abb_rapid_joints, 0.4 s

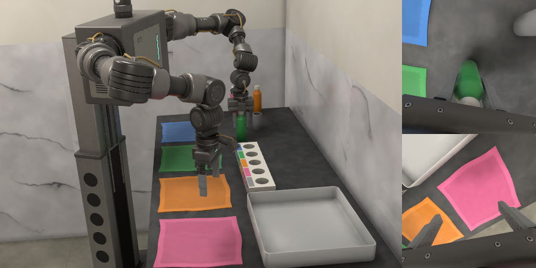R joints 97 50 -113 113 -72 -3 152, 461 -347 183, 0 0 -100, 0 -100 0, 110. L joints 85 60 -124 119 -57 -20 -103, 361 394 75, 0 0 -100, 92 39 0, 43. Torso joints 836. Base. Camera 879 -1537 855, -32 87 -38, 94 32 -5
T_ROB_R: MoveAbsJ [96.9,49.8,-112.8,113.1,-72.2,-2.6,152.0], vmax, fine, tool0;
T_ROB_R: g_MoveTo 110.0;
T_ROB_L: MoveAbsJ [85.4,59.8,-124.1,119.4,-56.9,-19.9,-102.8], vmax, fine, tool0;
T_ROB_L: g_MoveTo 42.7;
Set_torso [836.3];
Set_base [0.0,0.0,0.0];

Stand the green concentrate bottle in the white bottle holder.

T_ROB_R: MoveAbsJ [96.9,49.8,-112.8,113.0,-72.2,-2.6,151.9], vmax, fine, tool0;
T_ROB_L: MoveAbsJ [92.8,60.4,-121.6,126.0,-65.1,-15.7,-95.5], vmax, fine, tool0;
T_ROB_L: g_MoveTo 40.1;
